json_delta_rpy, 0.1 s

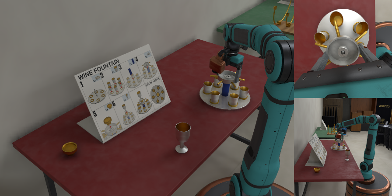R 213 -473 117, 0 0 -100, -87 50 0, 92. Camera 214 928 899, 23 -80 -56, -96 -27 -1

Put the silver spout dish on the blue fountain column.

{"arm": {"position": {"x": -0.1, "y": -0.1, "z": -3.2}, "grip": 0.72}}
